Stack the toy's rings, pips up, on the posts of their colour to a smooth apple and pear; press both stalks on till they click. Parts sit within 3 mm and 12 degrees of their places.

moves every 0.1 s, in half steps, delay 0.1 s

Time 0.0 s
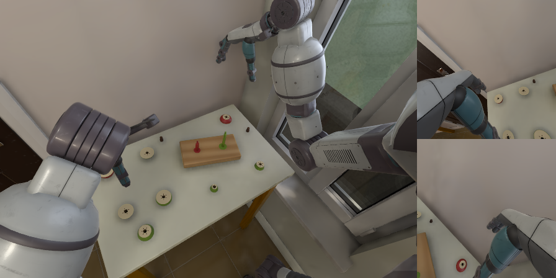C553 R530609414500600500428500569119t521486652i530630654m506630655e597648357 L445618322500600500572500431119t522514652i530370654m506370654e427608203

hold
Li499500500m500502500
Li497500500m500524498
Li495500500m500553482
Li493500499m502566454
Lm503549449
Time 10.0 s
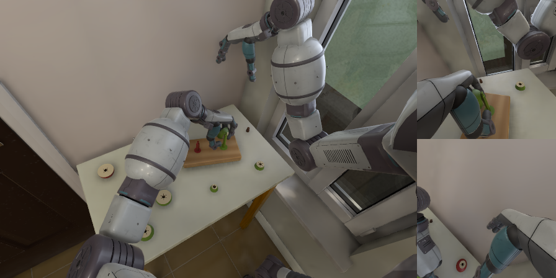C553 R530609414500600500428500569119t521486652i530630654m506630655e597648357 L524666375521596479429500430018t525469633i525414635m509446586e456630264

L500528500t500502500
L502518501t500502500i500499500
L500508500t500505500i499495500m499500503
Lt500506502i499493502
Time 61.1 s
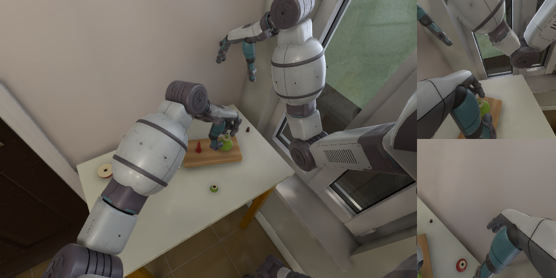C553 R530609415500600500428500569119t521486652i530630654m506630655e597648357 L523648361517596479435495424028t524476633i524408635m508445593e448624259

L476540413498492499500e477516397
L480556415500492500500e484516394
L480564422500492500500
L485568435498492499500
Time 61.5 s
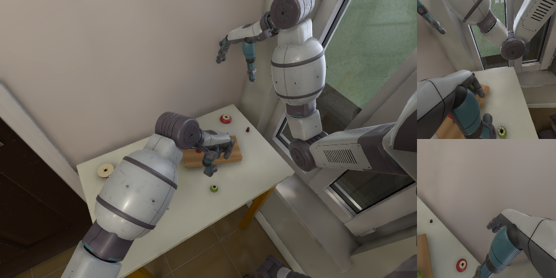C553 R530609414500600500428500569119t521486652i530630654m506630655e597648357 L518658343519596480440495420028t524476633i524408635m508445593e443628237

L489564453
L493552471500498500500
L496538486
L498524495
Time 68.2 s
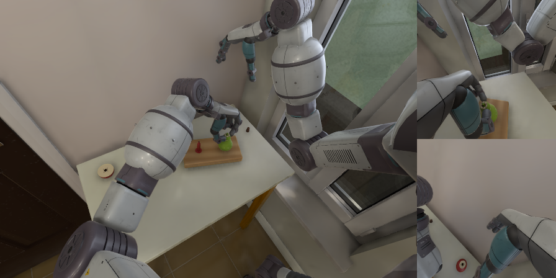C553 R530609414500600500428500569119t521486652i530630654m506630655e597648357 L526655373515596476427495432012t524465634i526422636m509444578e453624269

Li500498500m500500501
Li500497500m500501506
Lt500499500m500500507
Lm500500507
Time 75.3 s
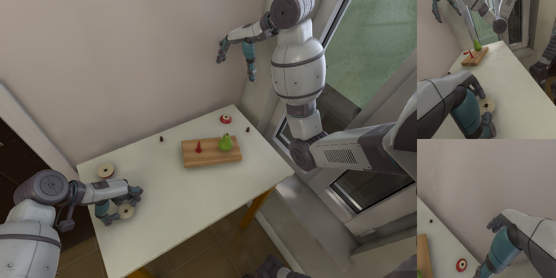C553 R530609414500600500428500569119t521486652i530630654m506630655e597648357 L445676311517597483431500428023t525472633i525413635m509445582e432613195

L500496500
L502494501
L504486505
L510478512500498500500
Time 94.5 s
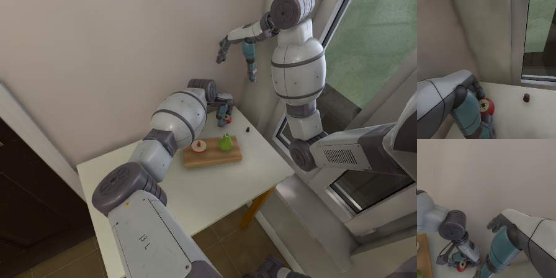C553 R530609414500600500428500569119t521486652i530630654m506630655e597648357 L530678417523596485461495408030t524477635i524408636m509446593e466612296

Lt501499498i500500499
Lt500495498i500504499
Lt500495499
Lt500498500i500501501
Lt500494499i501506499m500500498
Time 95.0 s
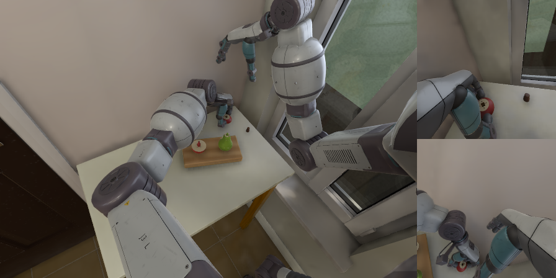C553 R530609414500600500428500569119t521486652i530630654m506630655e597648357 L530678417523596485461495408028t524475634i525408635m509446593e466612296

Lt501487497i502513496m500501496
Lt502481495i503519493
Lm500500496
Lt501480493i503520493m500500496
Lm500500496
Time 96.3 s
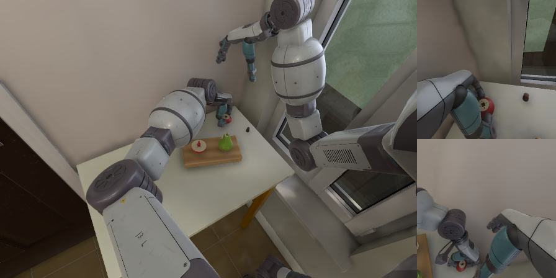C553 R530609415500600500428500569119t521486652i530630654m506630655e597648357 L530677416523596485461495408027t524475634i525409635m509446580e463609296

L470446450498508499500e447482463
L462442439499512497500e438480454
L456446429498514499500e435480447
L453448426498514499500e437480444
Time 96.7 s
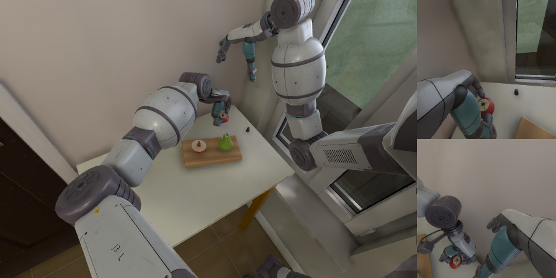C553 R530609414500600500428500569119t521486652i530630654m506630655e597648357 L524665406522596484456495410028t524475634i525409635m509444578e452605289

L453456423498516499500e443482440
L451466422498516499500e449486439
L453478423498514499500e454490437
L454490424496514498500e459494437
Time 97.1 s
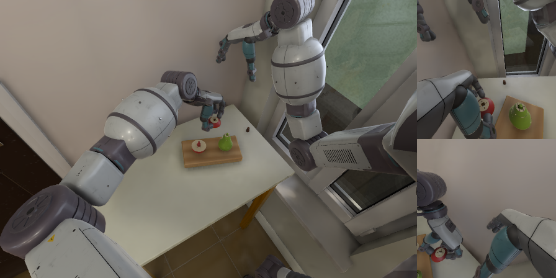C553 R530609415500600500428499569119t521486652i530630654m506630655e597648357 L514656389520596482446495416028t524475634i525409635m509444578e439602276

L456496429496514498500e466496441
L460500436498514499500e470496446
L467500446498510499500
L478500461498508499500
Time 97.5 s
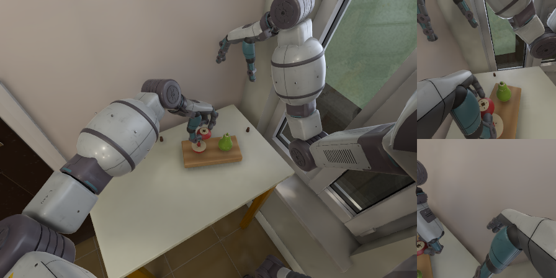C553 R530609414500600500428500569119t521486652i530630654m506630655e597648357 L504655374518596480438495421028t524475634i525409635m509444578e431601262

L486500479
L494502490
hold
L500500500
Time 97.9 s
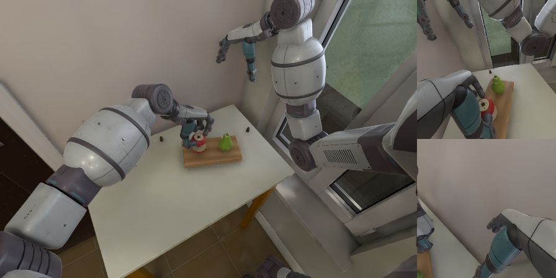C553 R530609414500600500428500569119t521486652i530630654m506630655e597648357 L501655368518596479436495424028t524475634i525409635m509444578e429601257

hold
hold
hold
L501504498
L503506499500502500500
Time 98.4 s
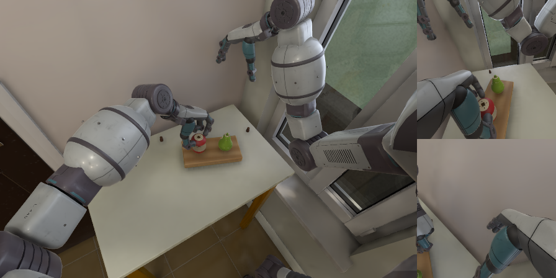C553 R530609414500600500428500569119t521486652i530630654m506630655e597648357 L501655368518596479436495424028t524475634i525409635m509444578e429601257

L503510499
L500514500
L500518500
L500518500t501481494i503519493
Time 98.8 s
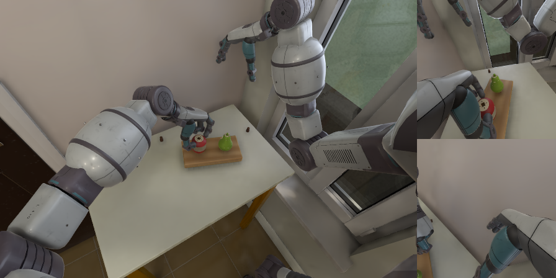C553 R530609414500600500428500569119t521486652i530630654m506630655e597648357 L501657368518596479435495424028t524475634i525409635m509444578e430602257

L500520500t501483495i503517494
L500520500t500485495i502516494
L500520500t500486495i502514495
L500516500t500489497i502511497
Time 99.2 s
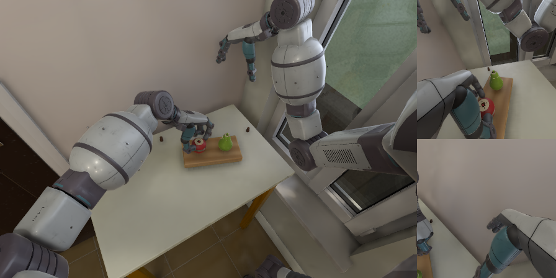C553 R530609414500600500428500569119t521486652i530630654m506630655e597648357 L501661368518596478435495424028t524475634i525409635m509444578e431604257

Lt500496499i501504499
L500502500t500501500i500499500
hold
Lt500502500
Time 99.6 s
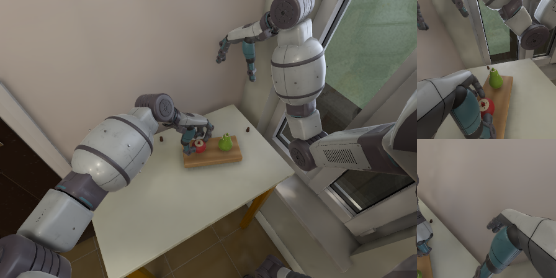C553 R530609414500600500428500569119t521486652i530630654m506630655e597648357 L501663368518596478435495424028t524475634i525409635m509444578e431605257

Lt500503502i499497502m500501502
hold
Lm500500503
Lm500501507
L500498500t500499500i500501500m500501509
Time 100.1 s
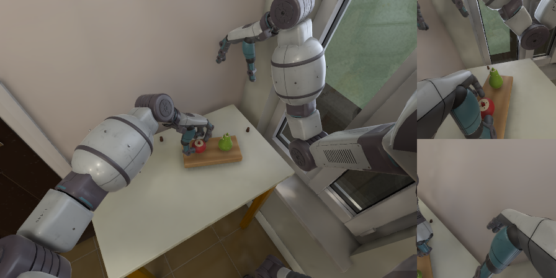C553 R530609414500600500428500569119t521486652i530630654m506630655e597648357 L501663368518596479435495424032t524478636i524406637m509445581e431605257

Lm500501509
hold
Lm500499503
Lm500499502
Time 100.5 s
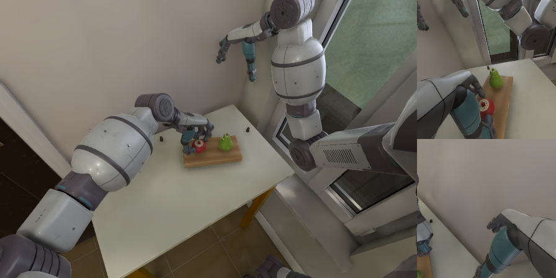C553 R530609414500600500428500569119t521486652i530630654m506630655e597648357 L501663368518596479435495424031t524478636i524406637m509446590e431605257

hold
L500498500m500500501
L500494500
L500486500t500499497i500501498
L497476501t500499500i500501500
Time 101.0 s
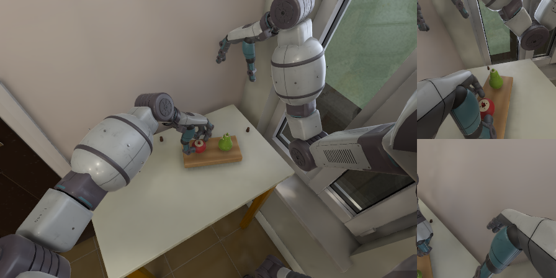C553 R530609414500600500428500569119t521486652i530630654m506630655e597648357 L501662368518596479435495424031t524477636i524406637m509446593e431604257

L495470502t500495499i501505499m500500497e491480504
L485476508500498500500t500500501i500501500m500501500
L470488514502494501500t500497499i500503499m500500499
L449498520504492502500t500501498i500499499m500500502
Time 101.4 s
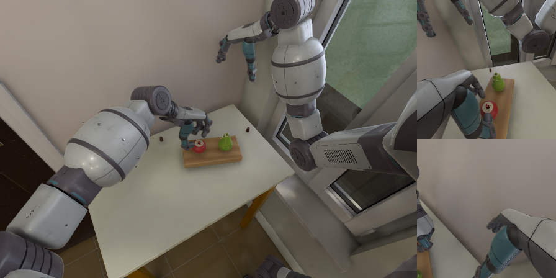C553 R530609414500600500428500569119t521486652i530630654m506630655e597648357 L499657369518596479436495423027t524475635i525410636m509446592e430601257

L429500531505490503500i500499499
L415508536505488503500t500501499m500500501
L410518538505486503500e495494497
L410536538507486504500e499500497
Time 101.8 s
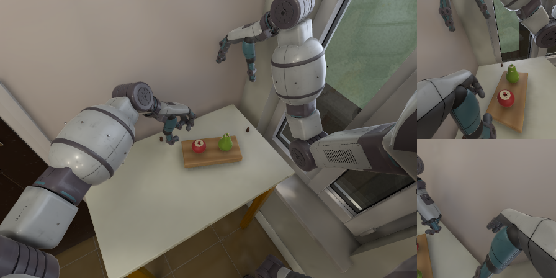C553 R530609414500600500428500569119t521486652i530630654m506630655e597648357 L485657375518597483441497419027t524475633i525409635m509446593e429600256

L412548537507486504500
L429554531505488503500
L448550522505492503500
L470532514
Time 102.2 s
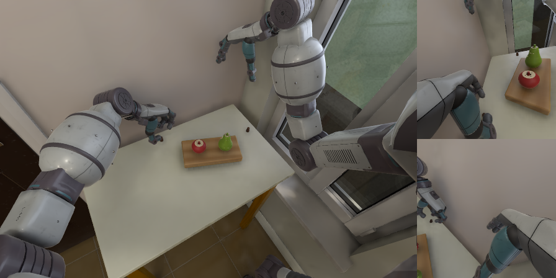C553 R530609414500600500428500569119t521486652i530630654m506630655e597648357 L467666383518598489450499414027t524475633i525409635m509446593e430602257

L487516507503496504500
L496506503501498503500
hold
hold
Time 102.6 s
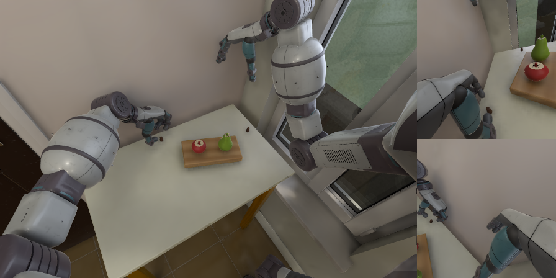C553 R530609414500600500428500569119t521486652i530630654m506630655e597648357 L463671385517598491452500412027t524475633i525409635m509446593e431604257

hold
L500502500t500498500i500502500
L500504500t500495500i501505500
L501508498t500492500i501508500
L501514498t500490500i501510500
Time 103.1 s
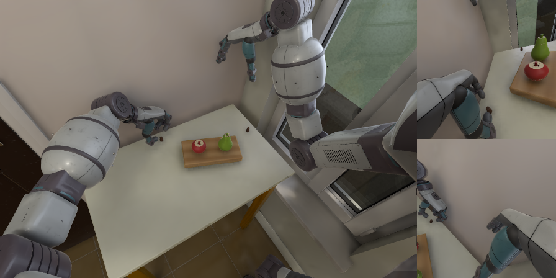C553 R530609414500600500428500569119t521486652i530630654m506630655e597648357 L463671385517598491452500412025t524473633i525411635m509446593e431604257

L500518500t500500499i500501500m500500499
L500520500t500499499i500502499m500500497
L500520500t500504500i500502500m500500501
L500516500t500498500i500504500m500500501
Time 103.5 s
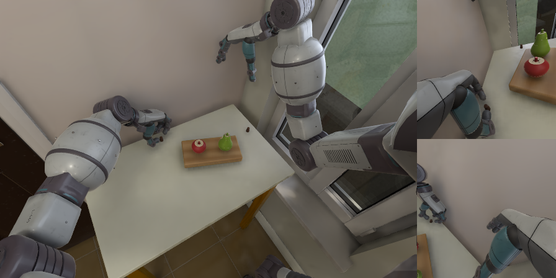C553 R530609414500600500428500569119t521486652i530630654m506630655e597648357 L463676385517598491452500412016t524468633i526417635m509446591e432606257

L500510500t500496501
hold
Lt500496500i500501500
Lt500501499i500502499
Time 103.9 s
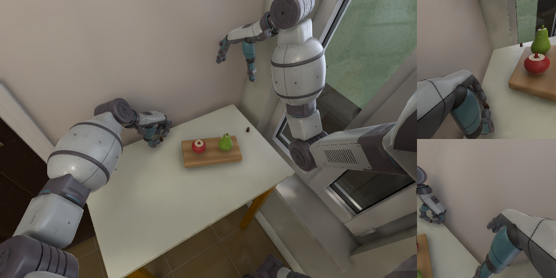C553 R530609414500600500428500569119t521486652i530630654m506630655e597648357 L463677385517598491452500412011t524465634i526420635m509446593e433607258

Lt500499499i500504499m500500497
Lt500499500i500502500m500499500
Lt500497501i500504501m500500501
Lt500496501i500504501
Lt500496500i501505500
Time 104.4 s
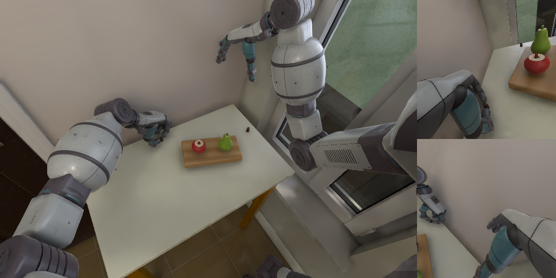C553 R530609414500600500428500569119t521486652i530630654m506630655e597648357 L463677385517598491452500412008t524463633i526423635m509445592e433607258

Lt500496500i501505500
Lt500496500i501505500
Lt500496500i500505500
Lt500500499i500501499
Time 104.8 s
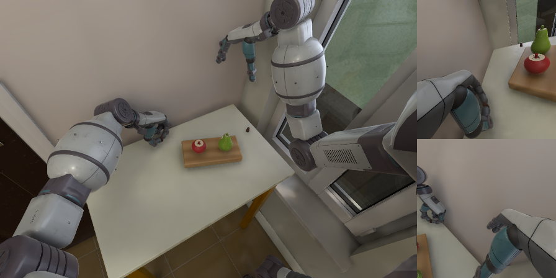C553 R530609414500600500428500569119t521486652i530630654m506630655e597648357 L463677385517598491452500412000t524458634i527430636m509446593e433607258

Lt500498498i500502498m500500498
L500502500t501496497i501504497m500501496
hold
Lt501494498i501506498m500500496
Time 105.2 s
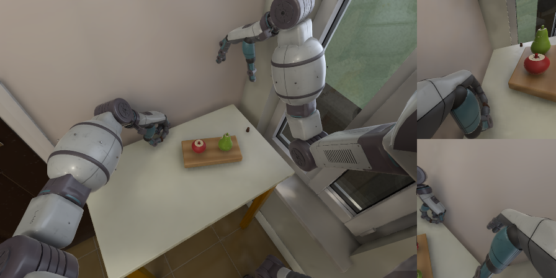C553 R530609414500600500428500569119t521486652i530630654m506630655e597648357 L463677385517598491452500412000t524458633i527430635m509446591e433607258

Lm500500496
Lm500500496
Lm500500496
Lt500493497i501506496m500500496
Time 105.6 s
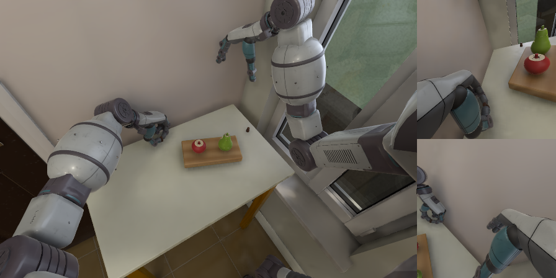C553 R530609414500600500428500569119t521486652i530630654m506630655e597648357 L463677385517598491452500412000t524458633i527431636m509446586e433607258

L500500500t501491496i502508495m500500496
L500496500m500500496
L505486498i502509496m500499497e492488498
L511474497500502500500
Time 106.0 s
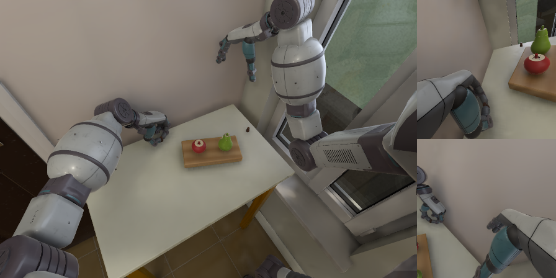C553 R530609414500600500428500569119t521486652i530630654m506630655e597648357 L463677385517598491452500412000t524458633i528431636m509446581e433607258

L524460490500506500500
L539450482500508500500m500499499
L558442476500512500500
L574440471500514500500
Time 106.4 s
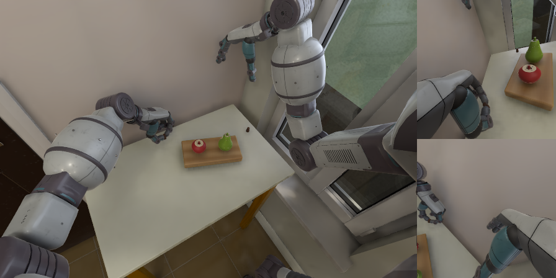C553 R530609415500600500428500569119t521486652i530630654m506630655e597648357 L468669383516598490449500414000t524458633i528431636m509445579e430604256

L583440467499516497500e487482495
L584444465499518497500e488480501
L581454466498518499500
L578466469498516499500
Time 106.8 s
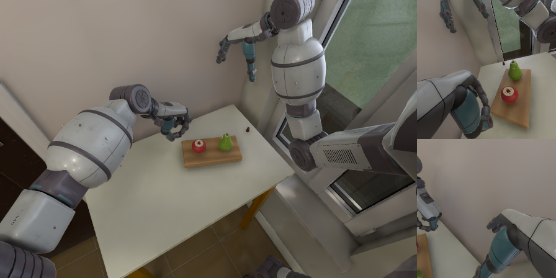C553 R530609414500600500428500569119t521486652i530630654m506630655e597648357 L485656376515598489439500421000t524458633i528431636m509444579e428600255

L563480475499512497500
L545490483499508497500
L526498489498506499500
L512500495
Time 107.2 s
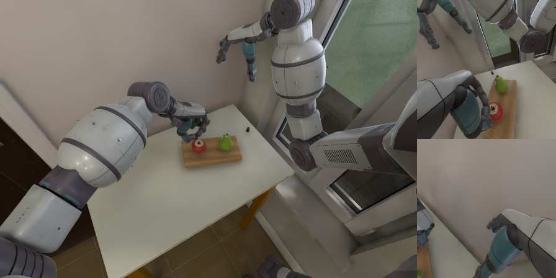C553 R530609414500600500428500569119t521486652i530630654m506630655e597648357 L498652370514598488432500426000t524458633i528431636m509444579e428600255

hold
hold
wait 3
L502502501
L503506504
